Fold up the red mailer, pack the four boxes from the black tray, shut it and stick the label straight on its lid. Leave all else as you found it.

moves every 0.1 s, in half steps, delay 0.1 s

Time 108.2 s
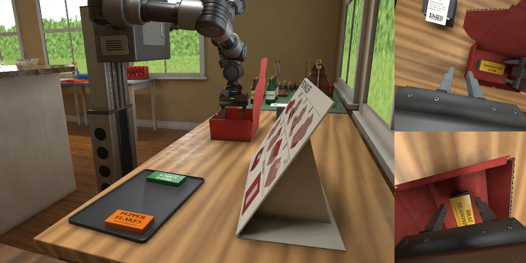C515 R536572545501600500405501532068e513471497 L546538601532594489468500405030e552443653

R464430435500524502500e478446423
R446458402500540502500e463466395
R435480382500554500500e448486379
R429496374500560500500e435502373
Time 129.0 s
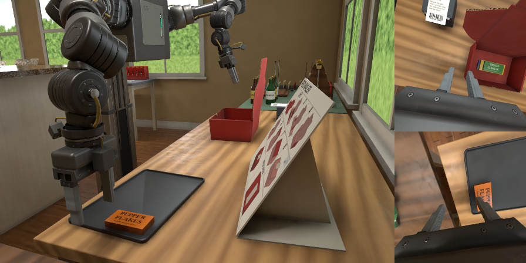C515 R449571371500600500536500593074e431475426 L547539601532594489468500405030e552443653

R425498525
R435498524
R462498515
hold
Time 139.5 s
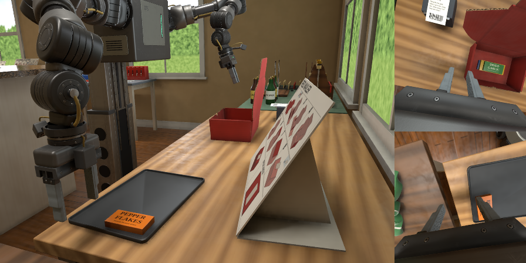C515 R442571374500600500536500593074e420473425 L546539601532594489468500405030e552443653

hold
hold
hold
R470500511
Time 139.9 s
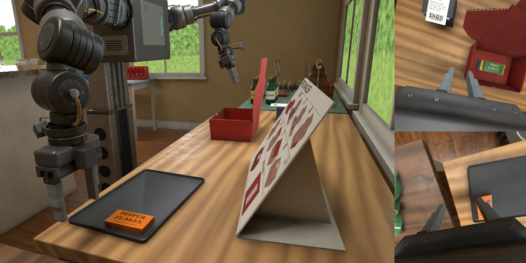C515 R442571374500600500536500593074e420473425 L546538601532594489468500405030e552443653

R441500523
R426500527
R437498523
R462498515
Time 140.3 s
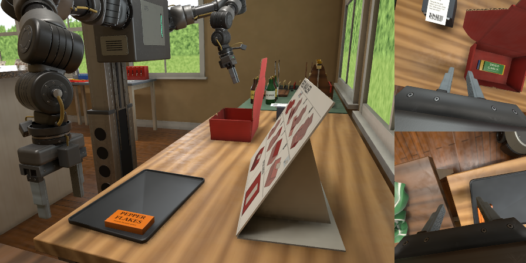C515 R430571378500600500536500593074e406470426 L546538601533594489468500405030e552443653

hold
hold
hold
hold
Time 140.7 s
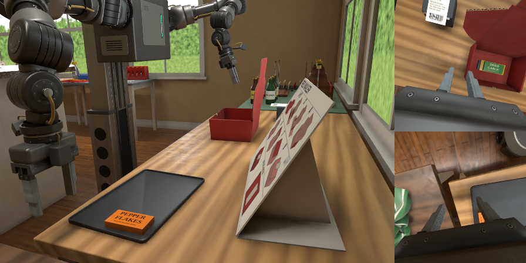C515 R428571379500600500536500593074e404469427 L547539601532594489468500405030e552443653

hold
R498500500
R498500500
hold
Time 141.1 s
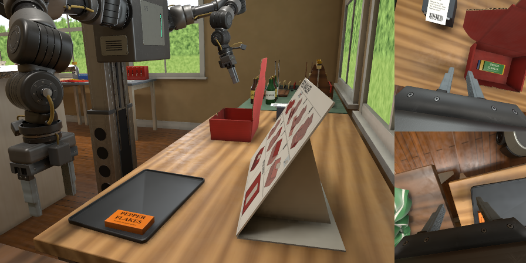C515 R428571379500600500536500593074e404469427 L546538601532594489468500405030e552443653

R498498500
hold
hold
hold
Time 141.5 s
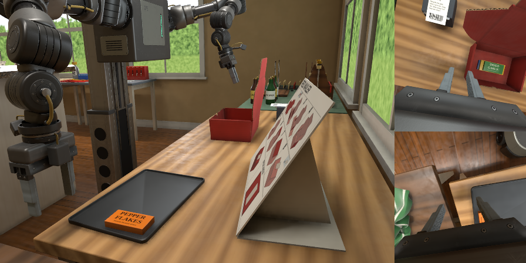C515 R428571379500600500536500593074e404469427 L546538601532594489468500405030e552443653

R527500491
R553500480e560506494
R567500476
R559498477500502500500
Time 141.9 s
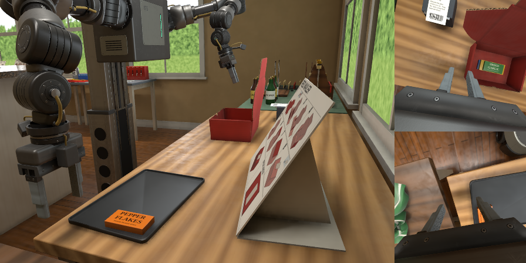C515 R436571376500600500536500593074e413470425 L546538601533594489468500405030e552443653

R535500490
hold
hold
R498500500
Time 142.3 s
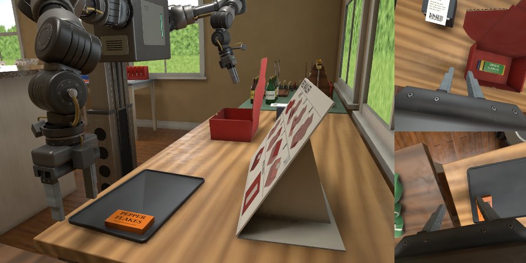C515 R440571374500600500536500593074e419472425 L546538601532594489468500405030e552443653

hold
R489500504
R464500512
R445500520500498500500
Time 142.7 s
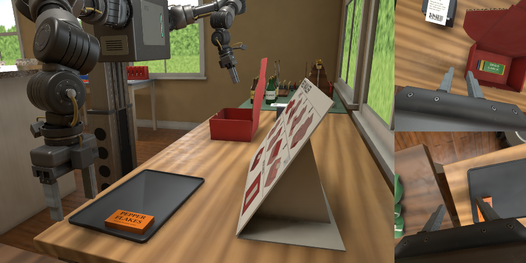C515 R438571375500600500536500593074e415471425 L547539601532594489468500405030e552443653

R443498520
R458498515
R479500508
hold
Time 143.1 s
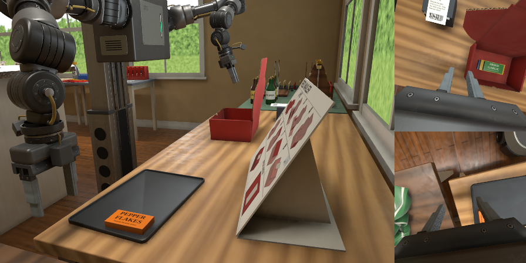C515 R429571378500600500535500594074e406469426 L546538601533594489468500405030e552443653

hold
hold
R525498492
R552498483
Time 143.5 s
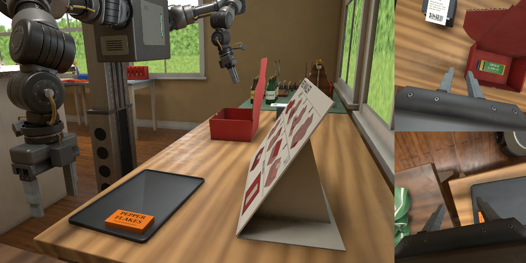C515 R430571378500600500536500593074e407470426 L546538601533594489468500405030e552443653

R566498480
R556500482
R534500488
hold
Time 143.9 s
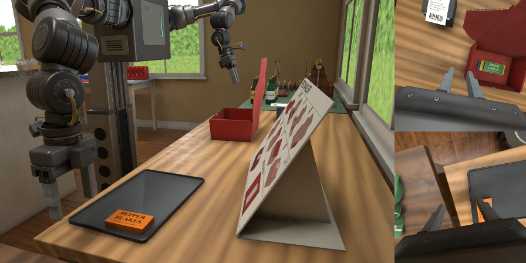C515 R441571374500600501535499594074e419472425 L547539601532594489468500405030e552443653

R498498500
hold
hold
hold
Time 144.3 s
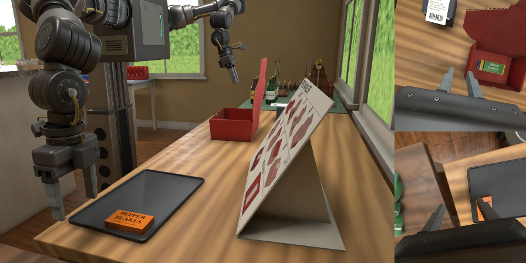C515 R441571374500600500535499593074e419472425 L546538601533594489468500405030e552443653

hold
R502500500
hold
hold
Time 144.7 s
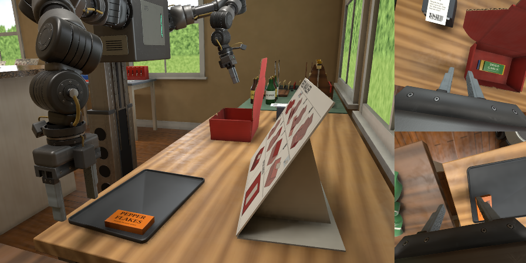C515 R441571374500600500535500593074e420472425 L546538601532594489468500405030e552443653

hold
R529500489
R555500478
R569502476500502500500
R559502477e591532519
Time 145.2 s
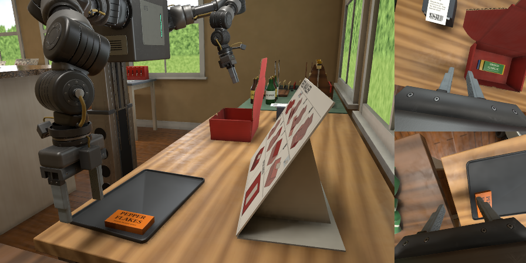C515 R448571371500600501536499593074e432477426 L546538601533594489468500405030e552443653

R536500486e557520512
Re523508506
hold
hold
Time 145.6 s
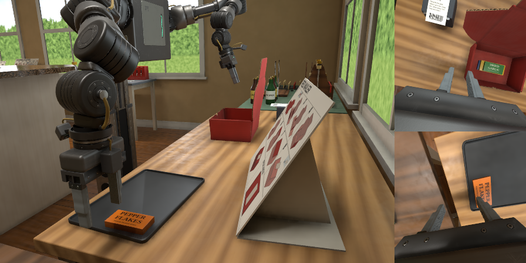C515 R454571369500600501536500593074e440479428 L546538601532594489468500405030e552443653

R500500500
R487500506
R458500517500498500500
R435498524
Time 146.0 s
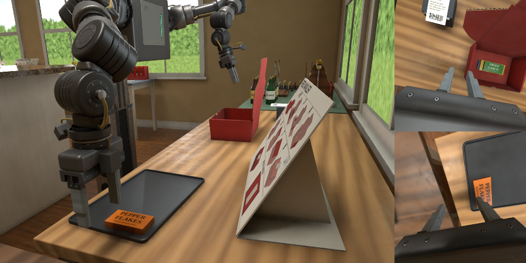C515 R452571370500600500536500593074e434477427 L547539601532594489468500405030e552443653

R431496524
R451498519
R477500510500500500500
hold
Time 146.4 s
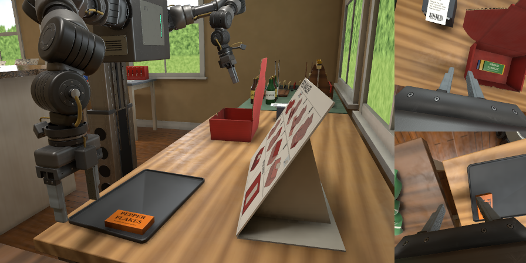C515 R441571374500600500536500593074e419473425 L546538601533594489468500405030e552443653

hold
hold
hold
hold
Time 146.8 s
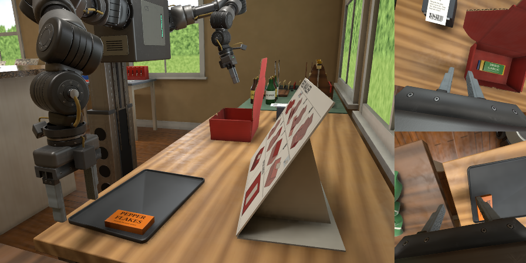C515 R441571374500600500536500593074e420473425 L546538601532594489468500405030e552443653

R498500500
R496500501
hold
hold
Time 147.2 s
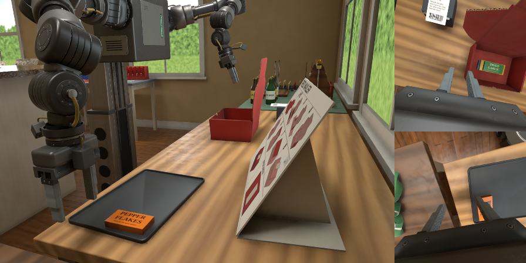C515 R440571374500600500536500593074e419473425 L546538601532594489468500405030e552443653

hold
R529498489
R555498480
R571500477
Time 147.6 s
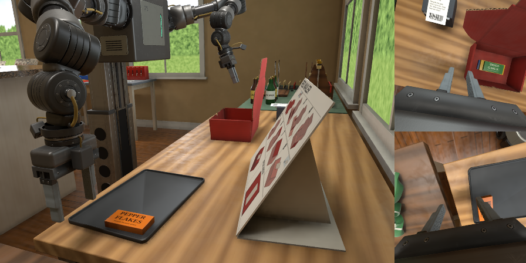C515 R443571373501600500536500593074e426474426 L546538601533594489468500405030e552443653

R557500480
R536500488
hold
hold
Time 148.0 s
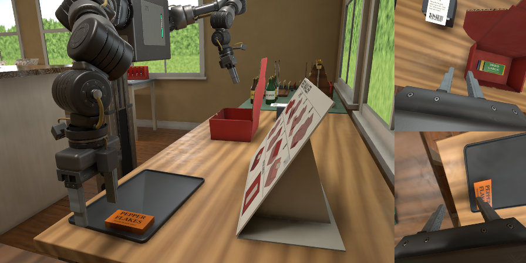C515 R453571369500600500536500593074e439479428 L547539601532594489468500405030e552443653

hold
R500498500500502500500
hold
hold
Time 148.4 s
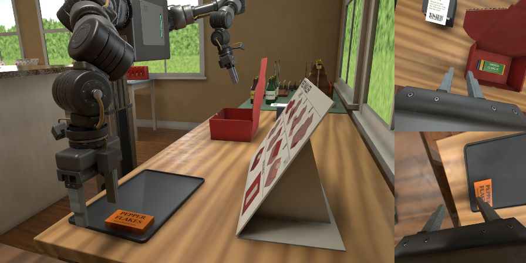C515 R453571369500600500536500593074e439479428 L546538601532594489468500405030e552443653

R471500511
R443500522
R429498525
R439498523
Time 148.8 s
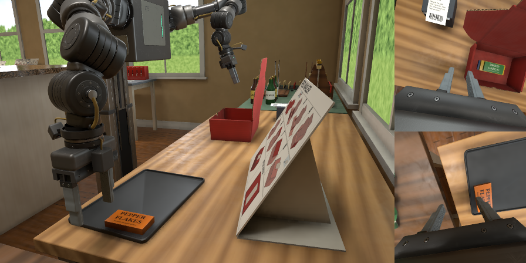C515 R446571372500600500536500593074e425475426 L547539601532594489468500405030e552443653

R464498516
hold
hold
hold
